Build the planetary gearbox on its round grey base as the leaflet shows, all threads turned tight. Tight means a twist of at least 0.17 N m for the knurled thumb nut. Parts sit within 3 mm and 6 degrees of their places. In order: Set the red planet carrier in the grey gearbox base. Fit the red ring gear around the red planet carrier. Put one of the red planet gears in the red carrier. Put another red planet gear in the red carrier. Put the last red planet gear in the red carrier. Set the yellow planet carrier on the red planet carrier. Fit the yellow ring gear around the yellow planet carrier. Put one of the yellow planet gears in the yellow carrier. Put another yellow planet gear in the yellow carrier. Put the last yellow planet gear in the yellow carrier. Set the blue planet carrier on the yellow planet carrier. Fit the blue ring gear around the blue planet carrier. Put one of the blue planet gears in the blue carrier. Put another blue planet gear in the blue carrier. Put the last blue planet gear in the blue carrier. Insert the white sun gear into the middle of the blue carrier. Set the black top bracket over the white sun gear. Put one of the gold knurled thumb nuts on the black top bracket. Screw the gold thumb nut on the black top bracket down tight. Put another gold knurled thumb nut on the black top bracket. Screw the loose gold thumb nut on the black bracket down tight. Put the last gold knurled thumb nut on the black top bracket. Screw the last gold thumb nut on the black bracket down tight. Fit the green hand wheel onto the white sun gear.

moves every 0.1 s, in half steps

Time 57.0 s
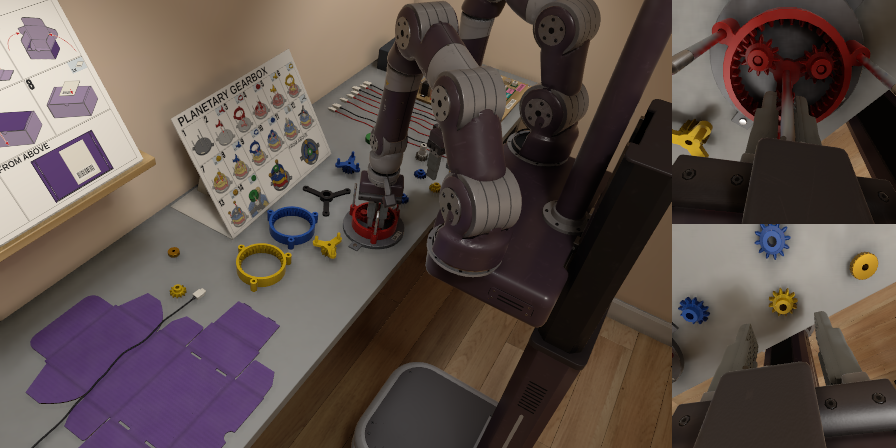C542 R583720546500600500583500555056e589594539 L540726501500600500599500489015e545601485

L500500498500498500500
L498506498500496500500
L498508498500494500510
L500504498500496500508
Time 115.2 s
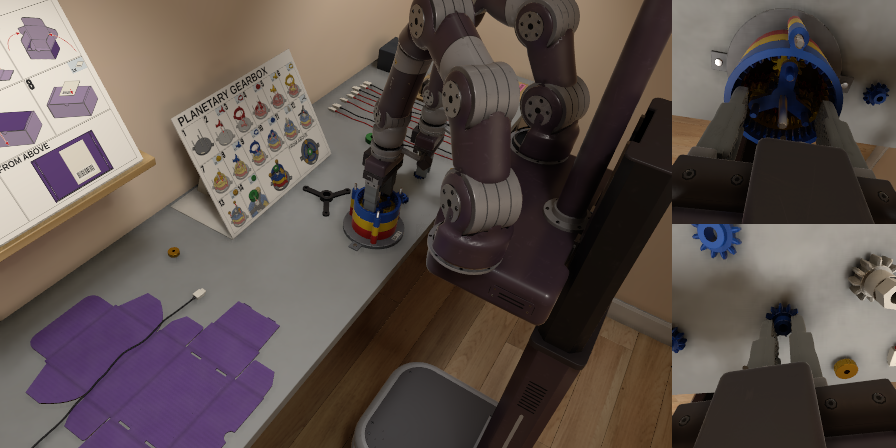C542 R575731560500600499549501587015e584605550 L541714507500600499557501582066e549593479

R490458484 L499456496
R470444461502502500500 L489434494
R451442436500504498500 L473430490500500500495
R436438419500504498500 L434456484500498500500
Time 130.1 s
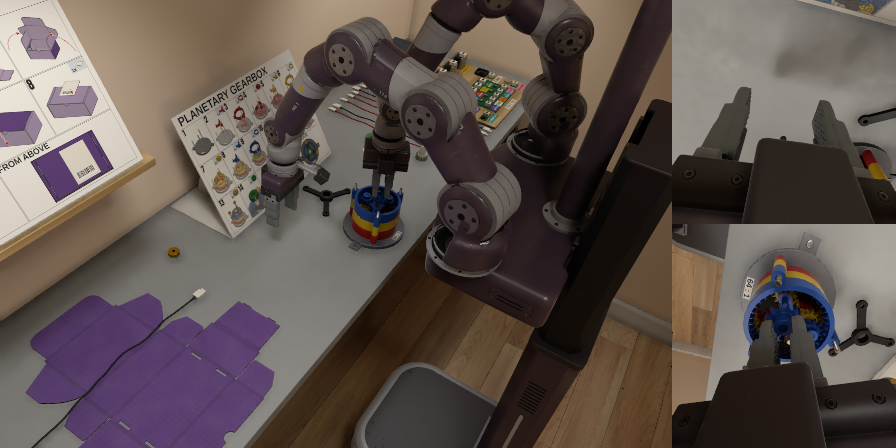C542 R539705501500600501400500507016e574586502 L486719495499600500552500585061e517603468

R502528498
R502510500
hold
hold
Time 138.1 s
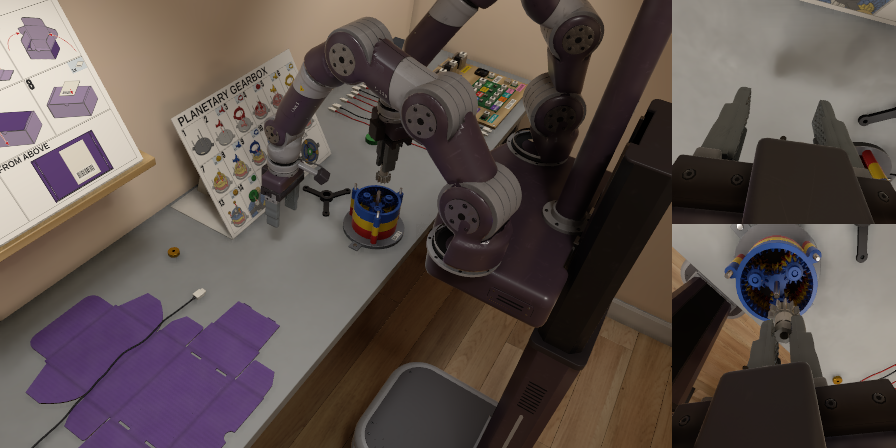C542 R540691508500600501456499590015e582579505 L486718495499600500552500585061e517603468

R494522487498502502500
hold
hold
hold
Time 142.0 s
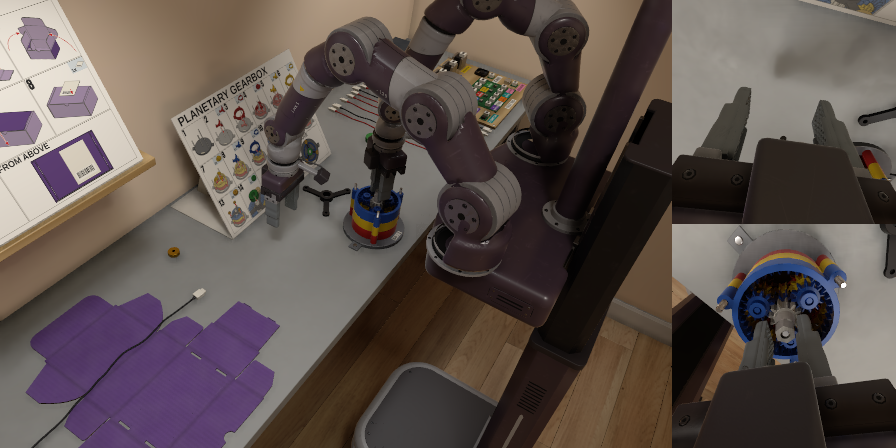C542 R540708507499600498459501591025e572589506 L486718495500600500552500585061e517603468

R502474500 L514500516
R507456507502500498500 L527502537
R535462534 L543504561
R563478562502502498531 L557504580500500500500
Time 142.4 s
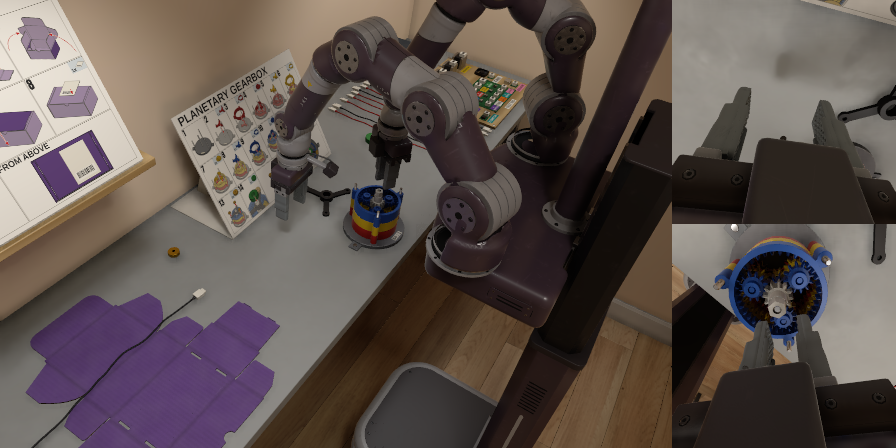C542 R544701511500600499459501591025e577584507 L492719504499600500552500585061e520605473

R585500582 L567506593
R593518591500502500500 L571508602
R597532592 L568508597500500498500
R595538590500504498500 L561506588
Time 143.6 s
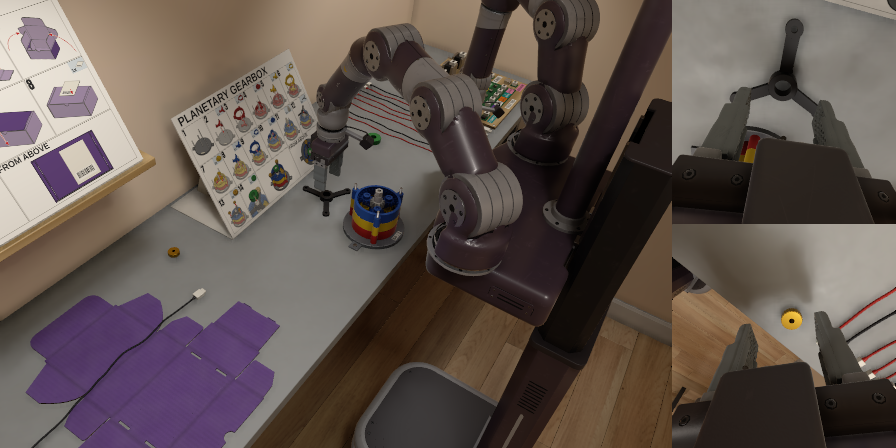C542 R596721563500600498464501593056e601595550 L512722532500600500552500586061e534614489

R525510520
hold
hold
hold
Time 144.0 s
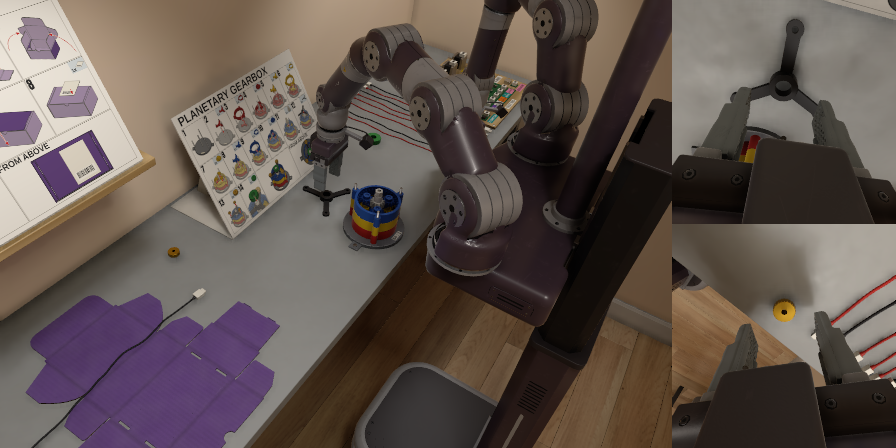C542 R598722565500600499464501593056e603596552 L512722532500600500552500586061e534613489

hold
hold
hold
R498498498
hold
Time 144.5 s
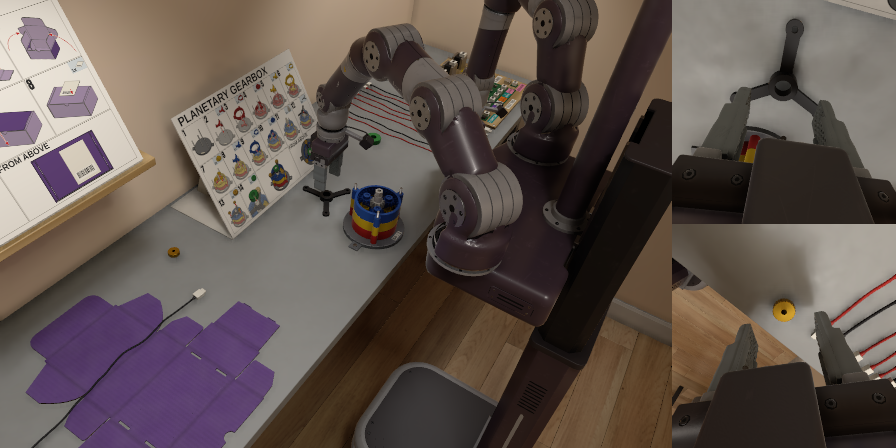C542 R598722565500600499464501593056e602596552 L512722532500600500552500586061e534614489

hold
hold
L503514496500500500487
L503530496
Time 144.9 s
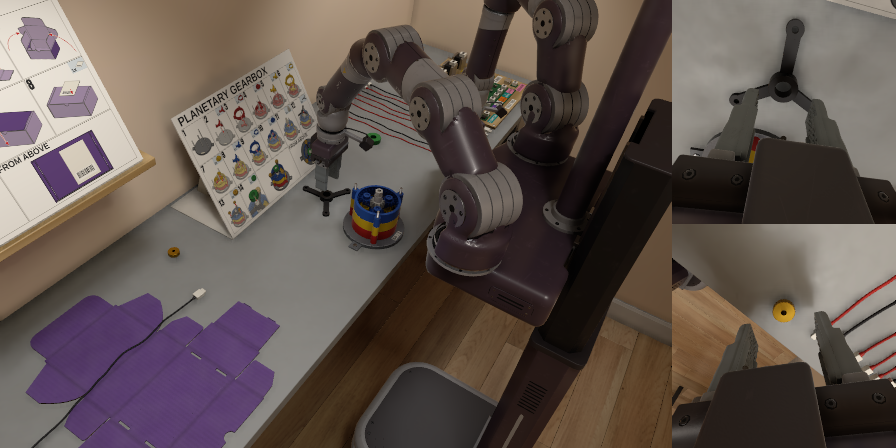C542 R598722565500600499464501593056e602596552 L512724532500600499552500586048e533614490

Re504504488 L503540496e497518508
L503540496
L503536496
L501528496
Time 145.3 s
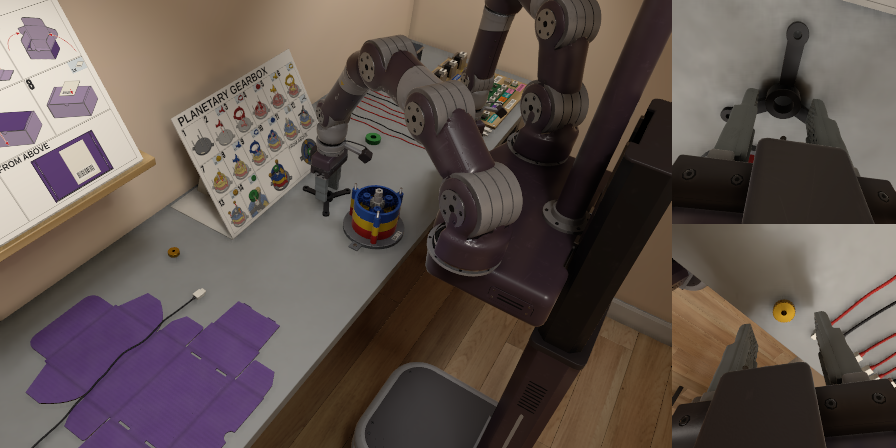C542 R598722565500600499464501593056e603597551 L513732532500600499552501586048e532620492

hold
L500502498502500500478
hold
hold
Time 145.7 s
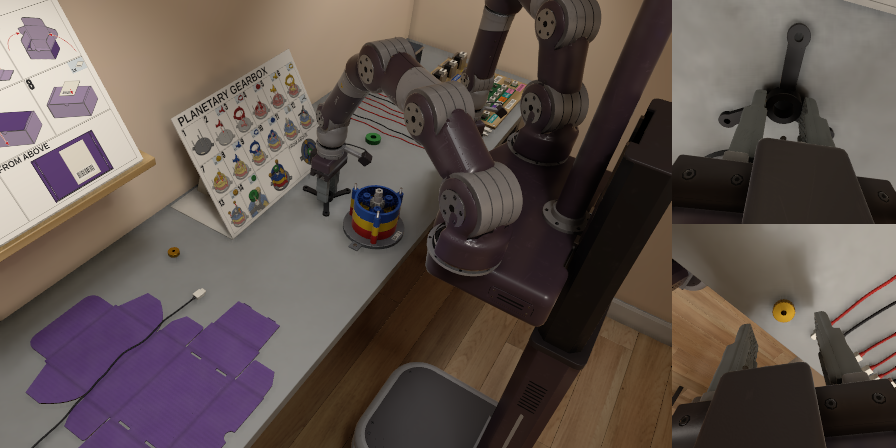C542 R598722565500600499464501593056e603597551 L513733532500600500552500586033e532621492

hold
L500494498
L500474498500500500492
L501450496
L501424496
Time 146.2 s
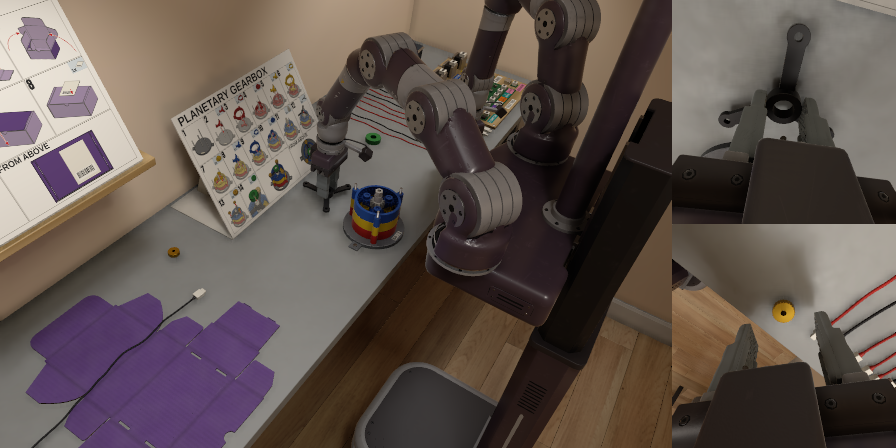C542 R598722565500600499464501593056e603597551 L513730532500600500552500586033e533617491

L500408498
L500400498
L505402493
L524414475
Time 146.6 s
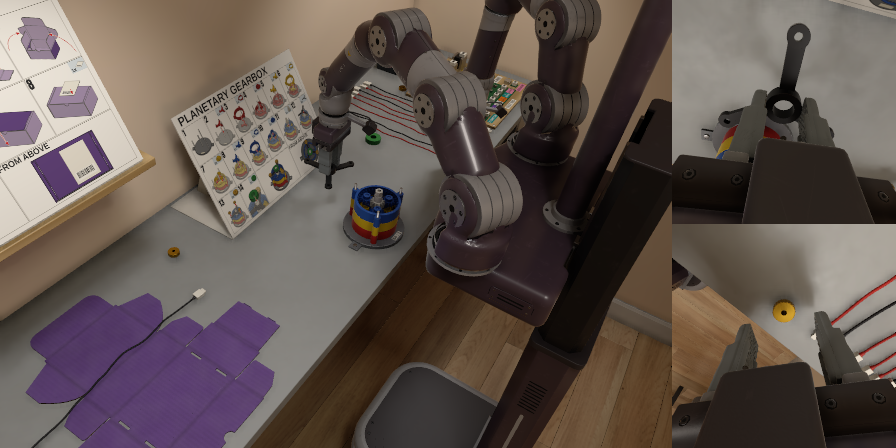C542 R598722565500600499464501593056e603597551 L513710532500600501552500586033e536604486

L550430453498502500500
L577454431498504500500
L594474415498506500500
L599484412498506498500
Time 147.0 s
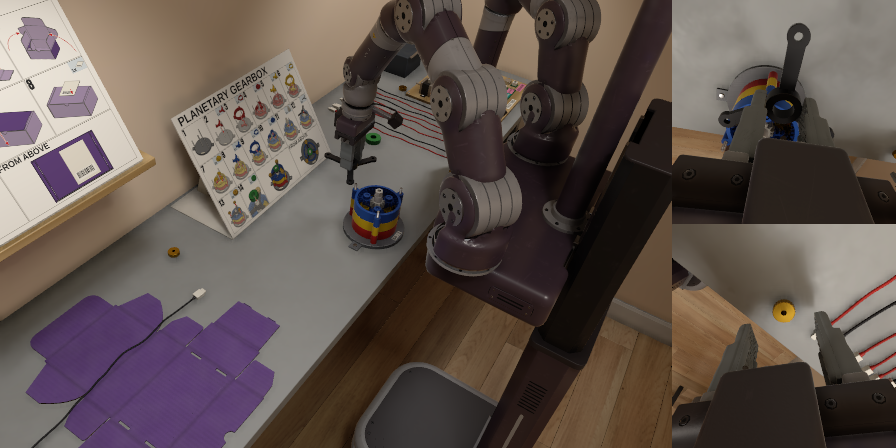C542 R598722565500600499464501593056e603597551 L524700522499600500554500584033e545589477

L589490419498504498500
L564510439
L536526463498502498500
L515522484
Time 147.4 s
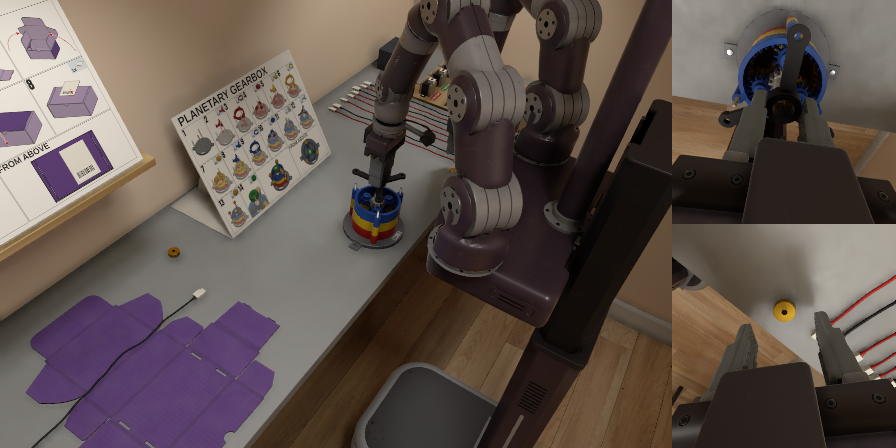C542 R598722565500600499464501593056e603597551 L540701507500600500556500583033e551584472

L503508494
hold
hold
hold
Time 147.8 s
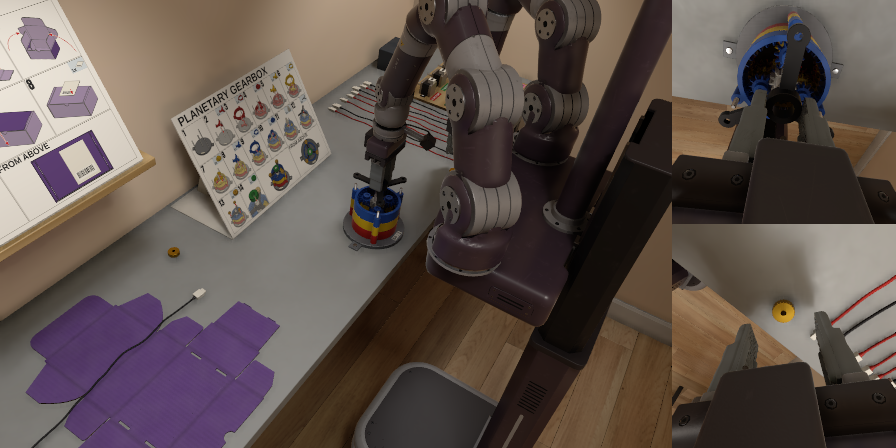C542 R598722565500600499464501593056e603597551 L540702507500600499556500583033e551584472

hold
hold
L501500496
hold
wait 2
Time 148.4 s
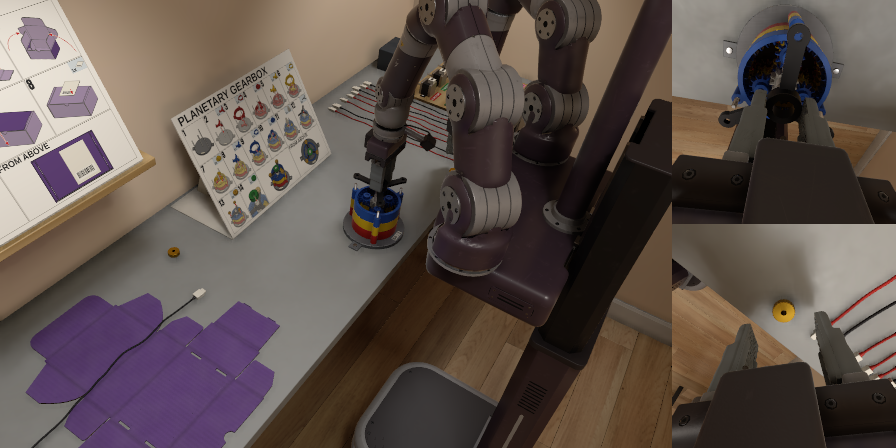C542 R598722565500600499464501593056e603597551 L541702507500600499556500583033e551584472

L500504498502500502500
L500510498
L500518498
L500520498
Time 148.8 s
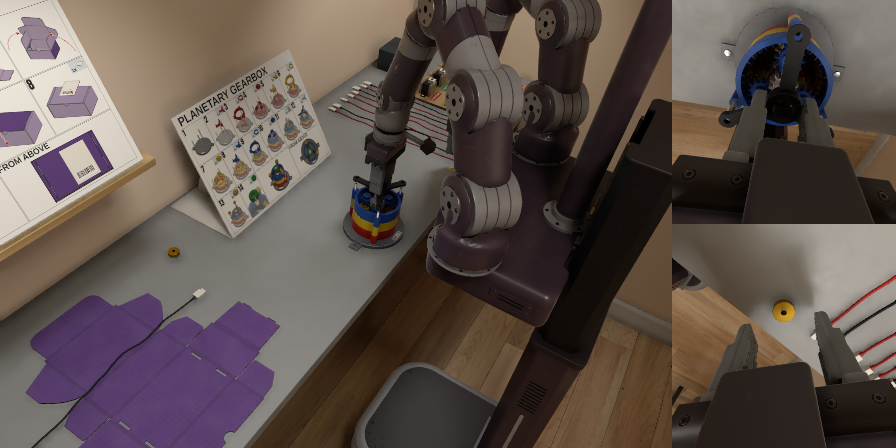C542 R598722565500600499464501593056e603597551 L541705507499600500556500583033e551586474

L500522498
L501520496
L501514496
hold
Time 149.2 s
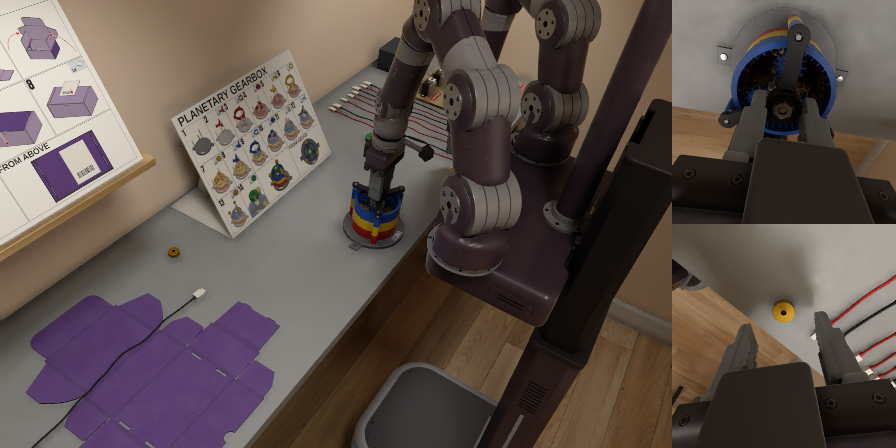C542 R598722565500600499464501593056e603597551 L541709507499600500556500583033e550588476

hold
hold
R501514496500500500483
R501528496502500500500
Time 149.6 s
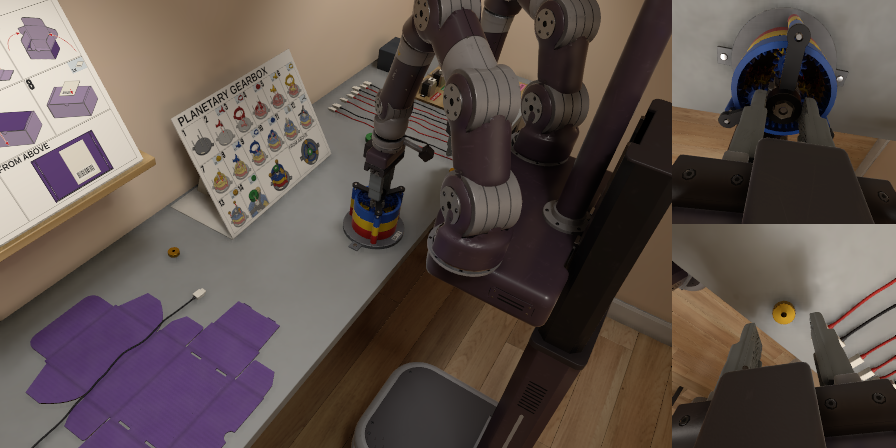C542 R598723565500600499464501593048e603598551 L541709507499600500556500583033e550589476

R501538496
R503540494
R503534496
R501524496 L501500496
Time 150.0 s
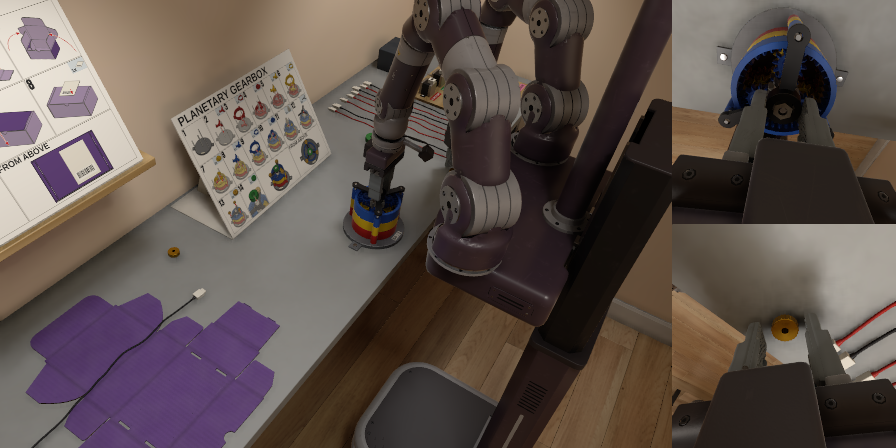C542 R598732565500600500464500593039e601605556 L541709507499600500556500583033e550589476

L501508496
R500502498500500500477 L501516496502502502510
hold
hold
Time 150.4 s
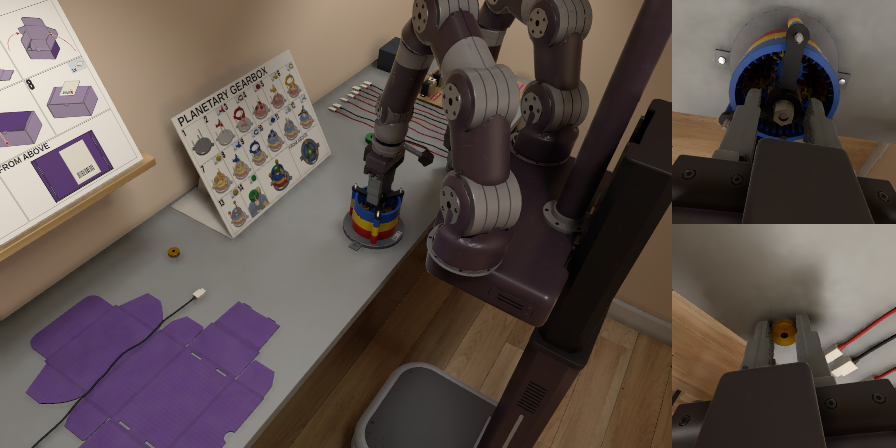C542 R598733565500600499464501593024e601607556 L541711507499600501557500582043e550590477

R500498498
R499494496 L501496496
R495478493502496500491 L501476496500500498500
R484462487502486500500 L497454493500498498500
R458454467500462500500e487466427 L480440471500494498500e503478482
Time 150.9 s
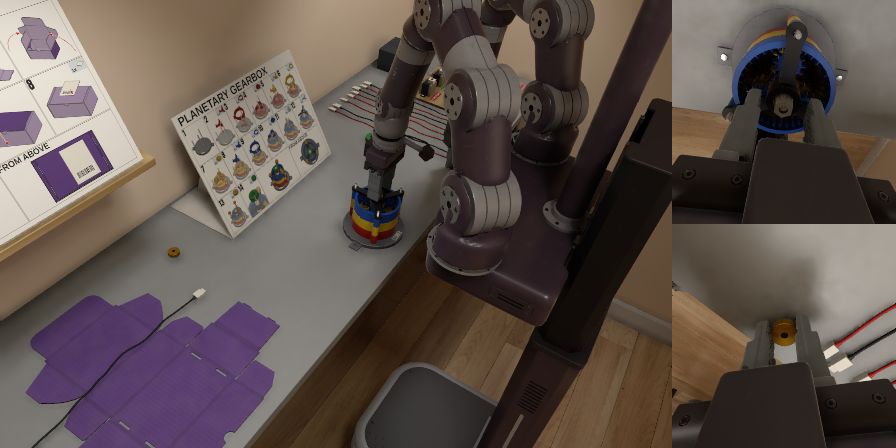C542 R596729564500600500460500592024e600603554 L540706507499600501556500583043e551587474

R433454449500438500500 L462440444498488498540
R415456436500420500500 L440452416500482500540
R407458433498412500500 L426466400500476500540
R403460432498410502500 L419476392498476500500
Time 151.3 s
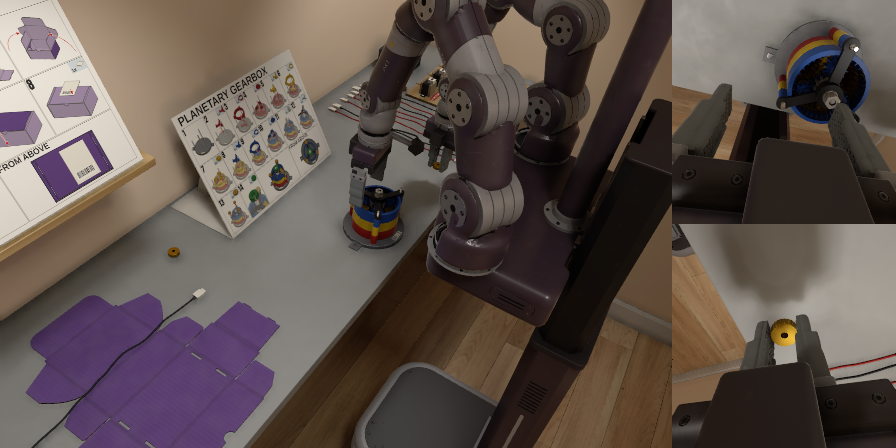C542 R583721554501600501425500566024e592596537 L531697494500600501549499587094e546578462

R403460432498410502500 L419478392498476502500
R405458433498412502500 L422478391498474502500
R403458430496410501500 L422478389498474502500
R401458430496410501500 L423478393498476502500
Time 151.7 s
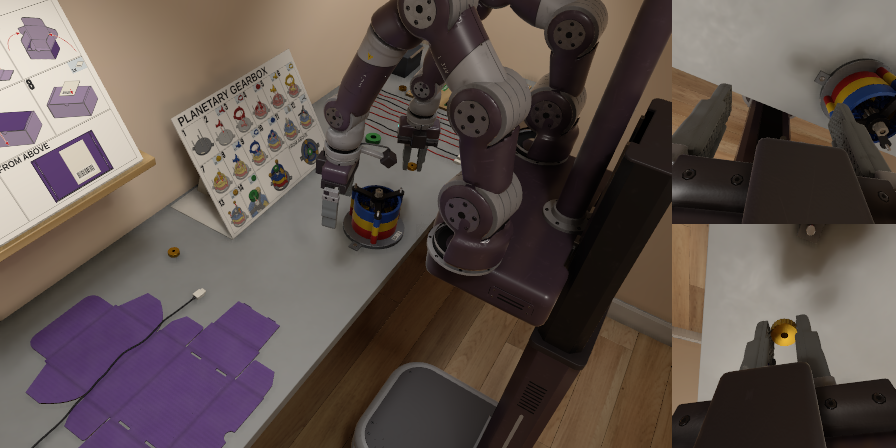C542 R560712539500600501400500501024e584591525 L513692470501600501530499595094e540574447

R403460430498410502500 L430480404498478502500
R401462430498408502500 L445484425498482502500
R403464432498410502500 L464488448496488501500
R408466437496416501500 L482494473
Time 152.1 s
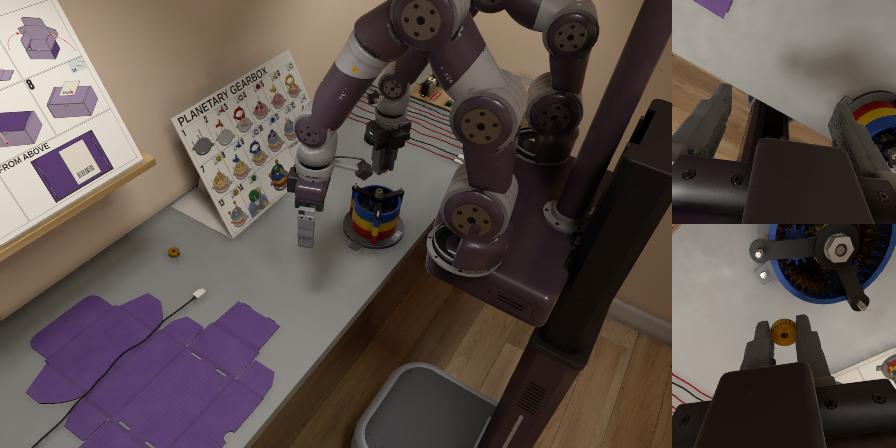C542 R540704525500600501420501440024e577589515 L501689455501600501518499598094e536573439

R420472443496426501500 L494498489498498502500
R443496461498446502500
R469518477500470502500
R487520490500486502500 L504498501
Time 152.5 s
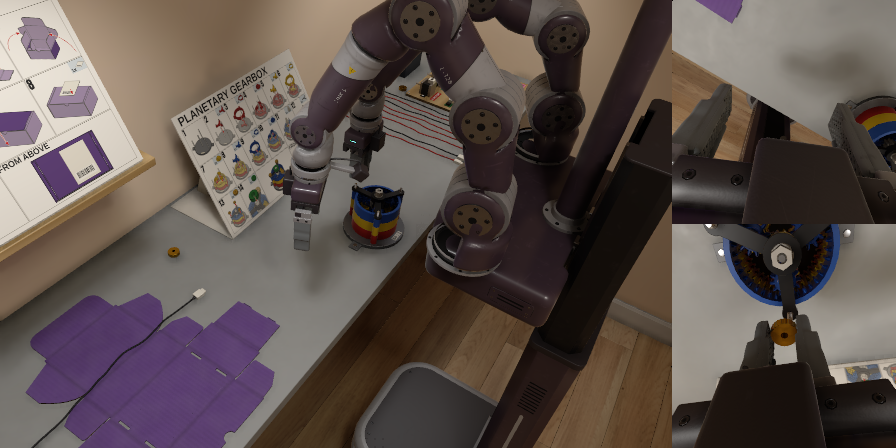C542 R527703516500600500449500414024e571592510 L500689453500600500517500599094e536573438

hold
hold
hold
hold
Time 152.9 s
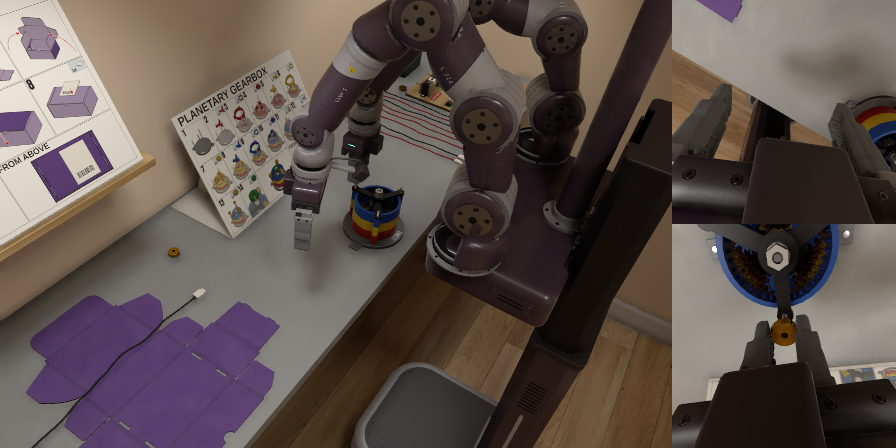C542 R527704516499600500451500413024e570593510 L500689453500600500517500599094e536573438

L502498500
R504498501 L502498502
hold
L504498503
hold
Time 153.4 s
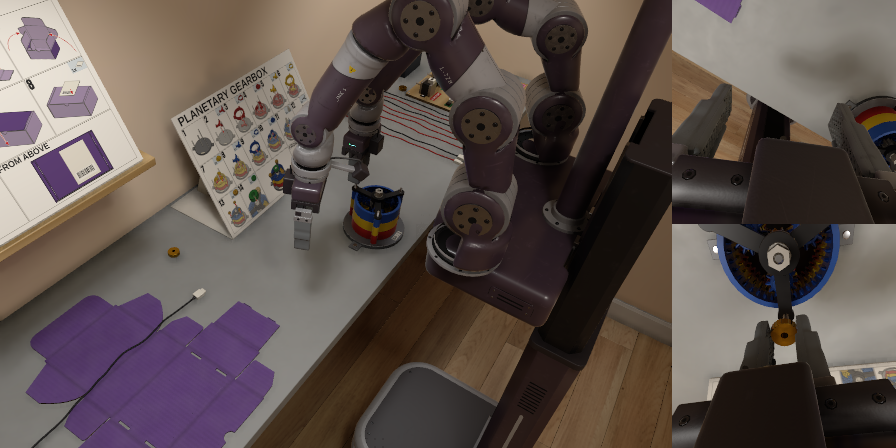C542 R527704516499600500451500413024e570593510 L500689454500600500517500599094e536573439

hold
R502506500
R502512500500500498500
R502514500
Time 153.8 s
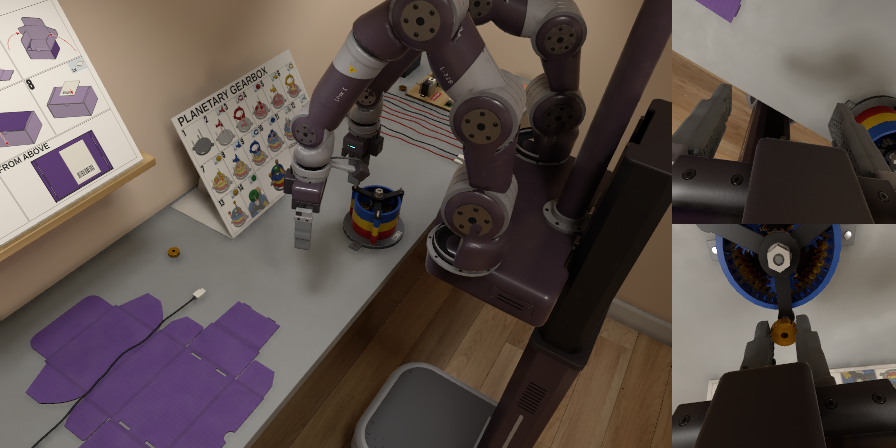C542 R527705516500600500451500413024e570594510 L500689454500600500517500599094e536573439

R502514500
R502514500
R502514500
R502516500
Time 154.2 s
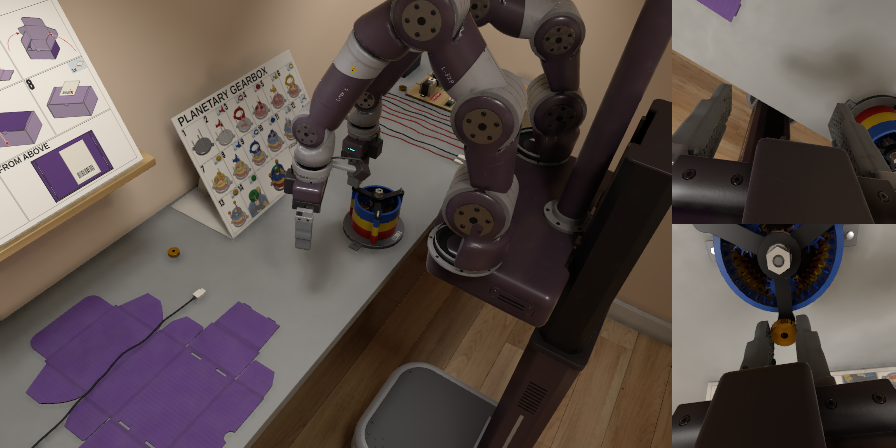C542 R527707516500600500451500413024e569595510 L500689454500600500517500599094e536573439

R502516500500500500500
hold
hold
R502506500
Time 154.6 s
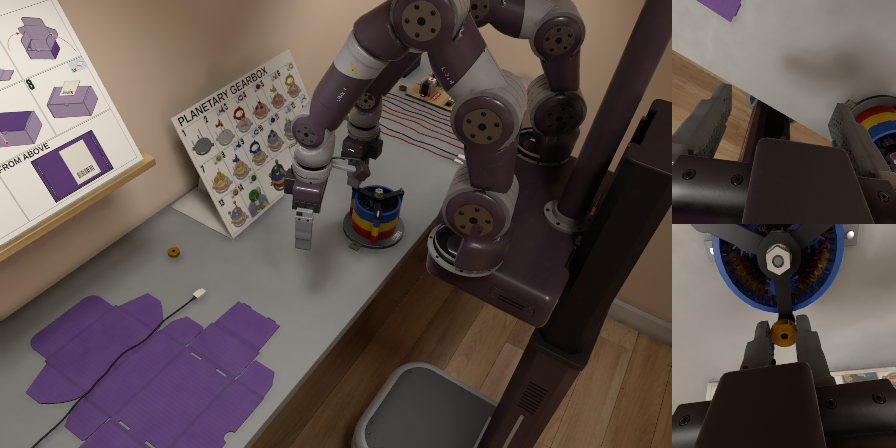C542 R527707516500600500451500413024e569595510 L500689454500600500517500599094e536573439

R502500500
R502492500
R502488500
R504488499
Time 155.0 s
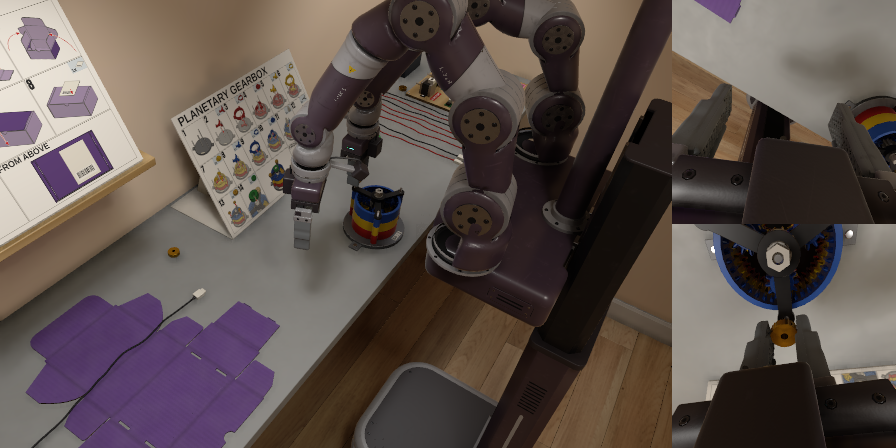C542 R526706516500600500451500413024e569594510 L500689454500600500517500599094e536573439

R504494499
hold
hold
R500500502
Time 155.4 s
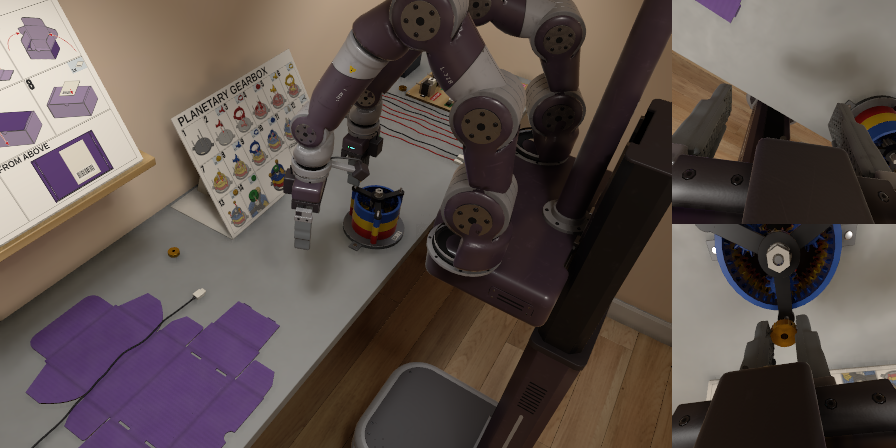C542 R527706516500600500451500413024e569594510 L500689454500600500517500599094e536573439

R498502502
R500506500
R502510498
R502512498
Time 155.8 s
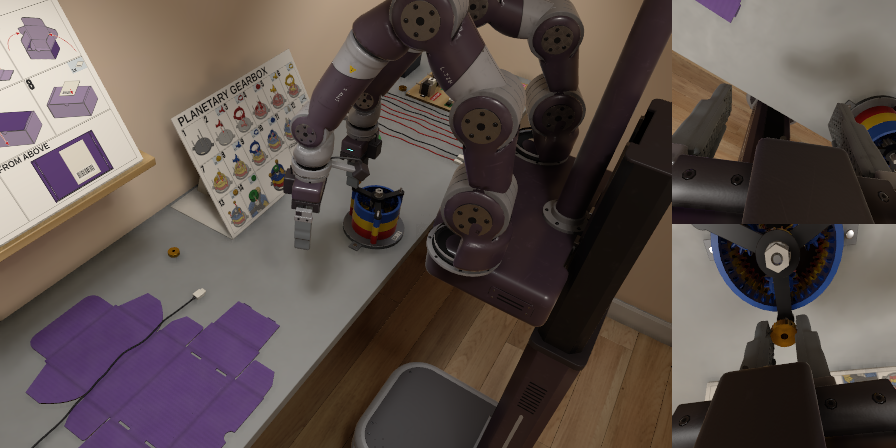C542 R526707516500600500451500413024e568595510 L500689454500600500517500599094e536573439

R502512500
hold
R502512500
hold
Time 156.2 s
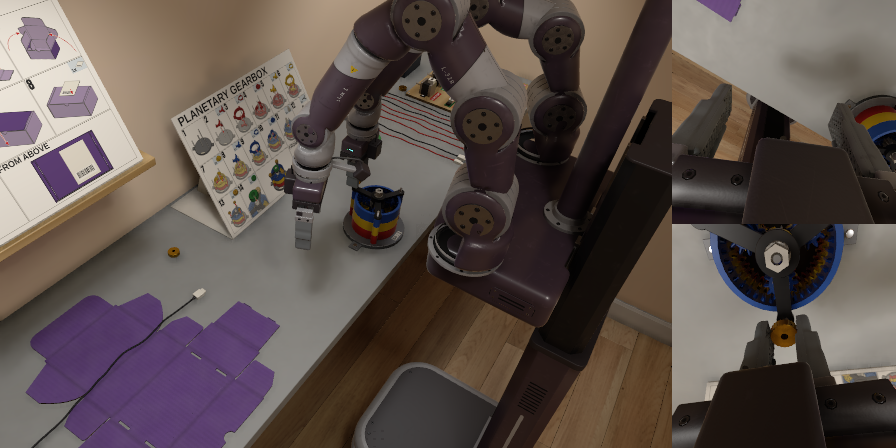C542 R526707516500600500451500413024e568595511 L500689454500600500517500599094e536573439

hold
R502506500
R502498500
R502492500
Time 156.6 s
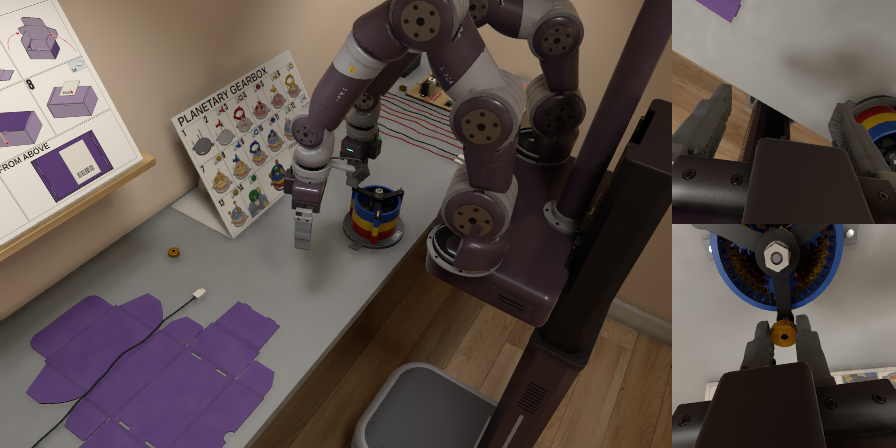C542 R526707516500600500451500413024e568595510 L500689454500600500517500599094e536573439

R502486500
R504488499
hold
hold
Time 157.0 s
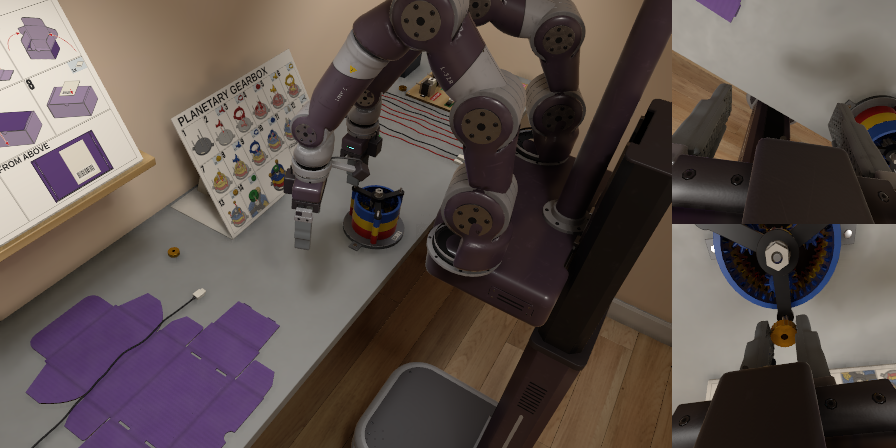C542 R526706516500600500451500413024e569594510 L500689454500600500517500599094e536573439

hold
R502500500502500500500
R502502500
R502506498
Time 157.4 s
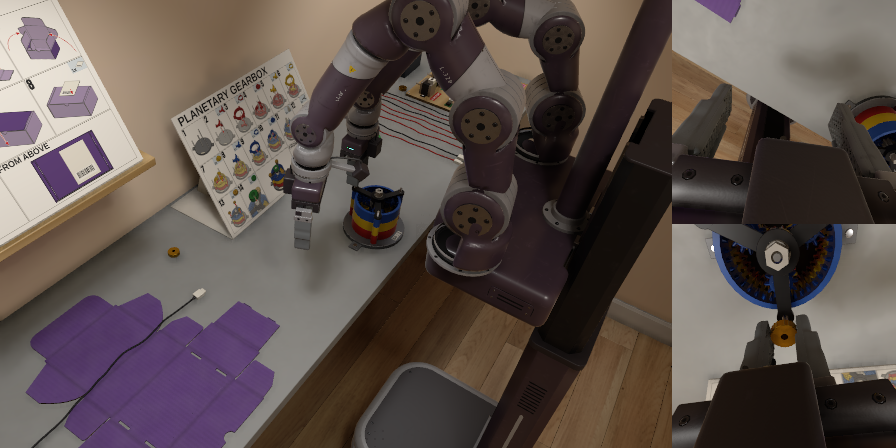C542 R526706516500600501451501413024e569594510 L500689454500600500517500599094e536573439

R502510498
R502512500500500502500
R502512500
R502510500
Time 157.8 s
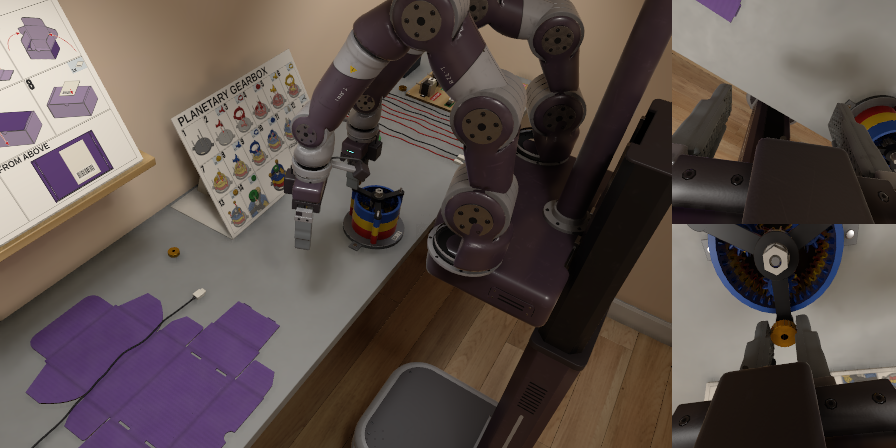C542 R526708516499600501451500413024e568595510 L500689454500600500517500599094e536573439

hold
hold
hold
R502498502500544500500
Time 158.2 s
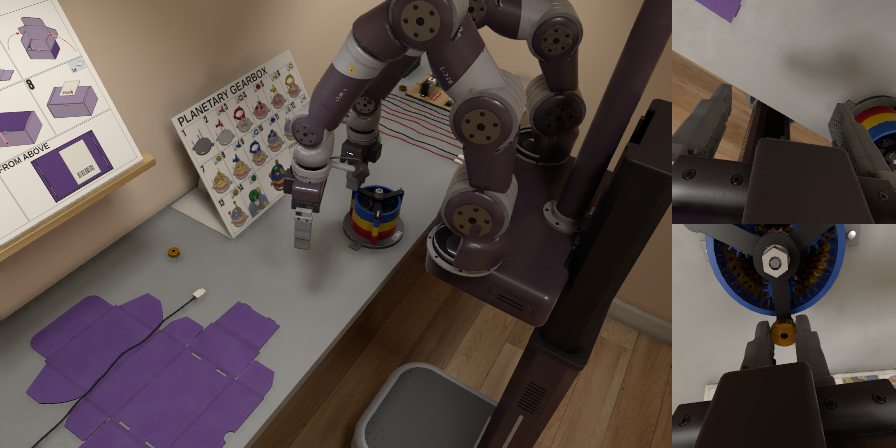C542 R526709516500600501449501414023e568596510 L500689454500600500517500599094e536573439

R502498502500588502500
R502498500502610502500
R502498500502612500500
R502498498502612500504
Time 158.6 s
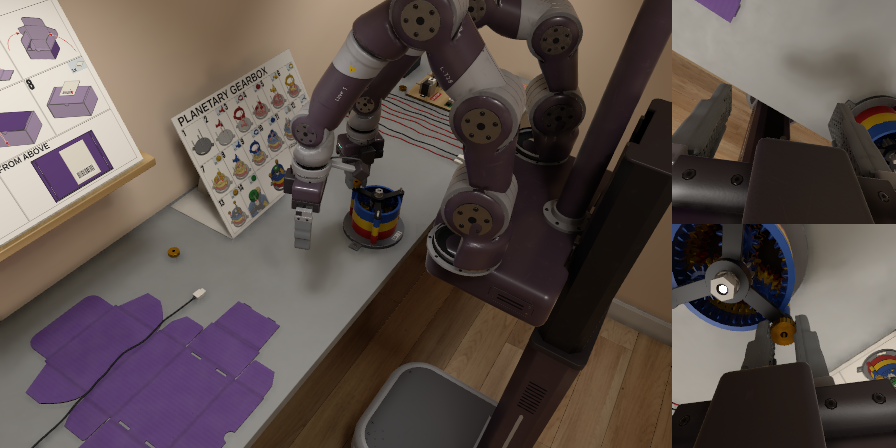C542 R526709516500600501403500475022e568596510 L500689454500600500517500599094e536573439

R500498498502610502500
R500498498500612502500
R500498498500612502500
R498498498500612502500
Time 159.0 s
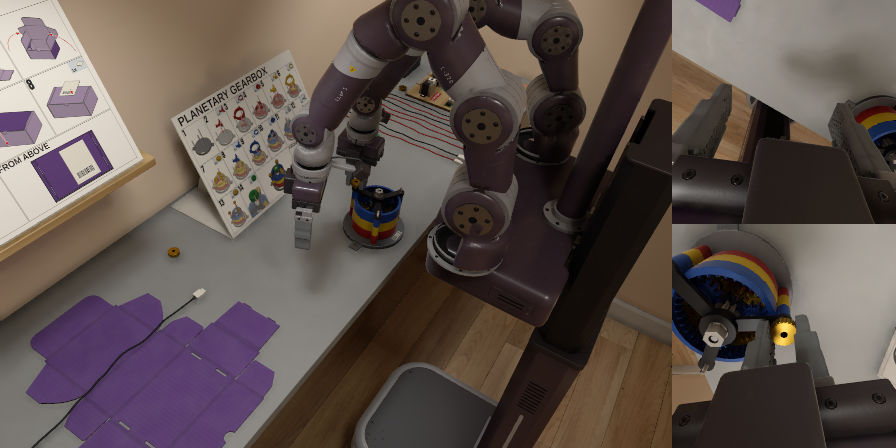C542 R527709516500600501410500543022e568596510 L500689454500600500517500599094e536573439

R498498500502612502500e506504499 Le498500500
R496498499501612504500
R496498499501612504500
R496496499501612504500
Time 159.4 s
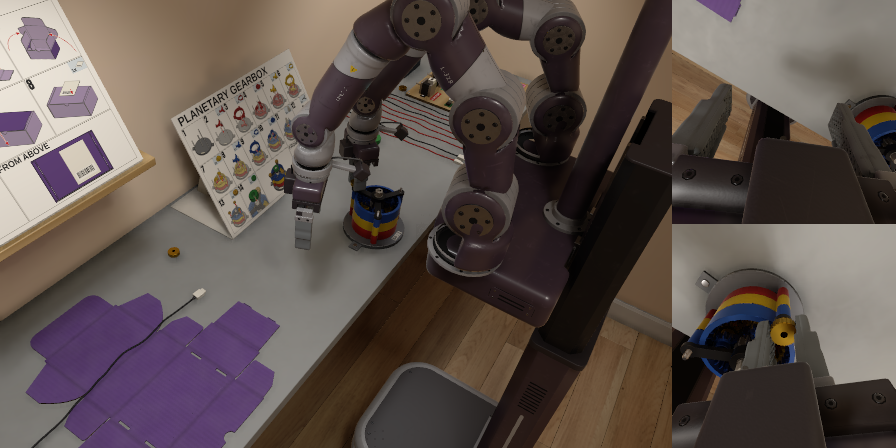C542 R527709516501600501478499598022e568597510 L500689454500600500517500599094e536573439

R496496501501612504500
R496496501501610504500
R495496503501612504500
R495496503501610504500
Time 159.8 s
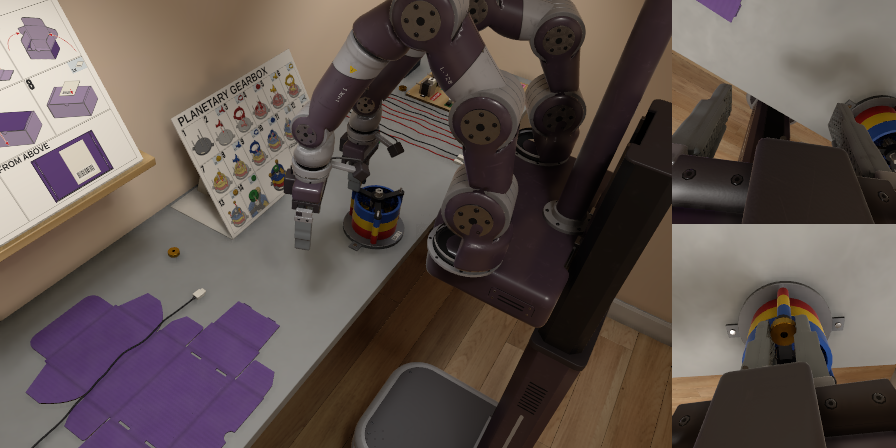C542 R527709515500600500554500584022e568596510 L500689454500600500517500599094e536573439

R495496503504612503500
R495496505504612503500
R497496506501612504500
R497496506501612504500
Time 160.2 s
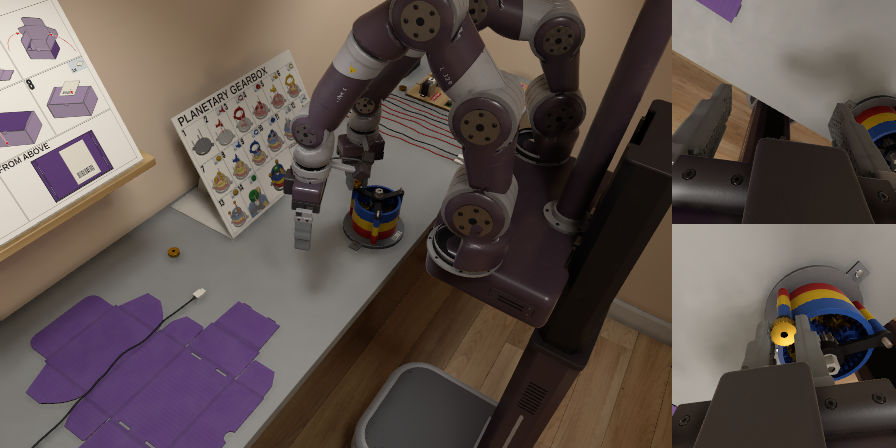C542 R527709515500600500596500529022e568596510 L500689453500600500517500599094e536573439

R499496506504612503500
R499496506504612503500
R499496506502612502500
R501496506502612502500
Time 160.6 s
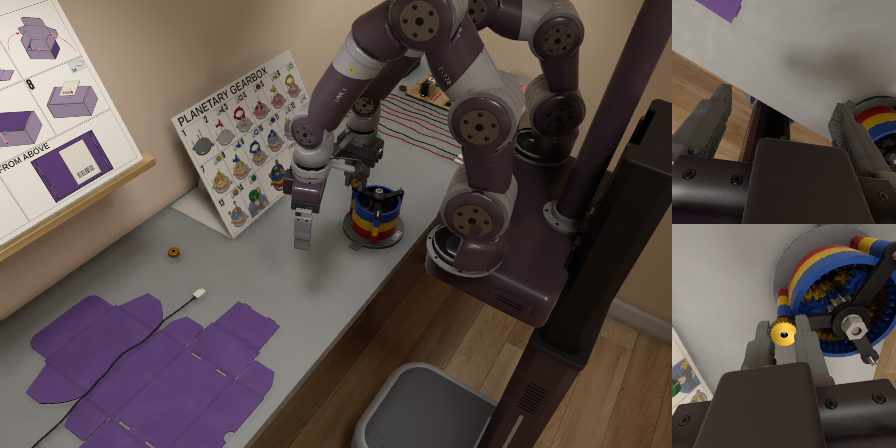C542 R526709515500600500582500443022e568597510 L500689454500600500517500599094e536573439

R501496506504612503500
R501496506504612503500
R503496505502604502500
R503496505502566502500
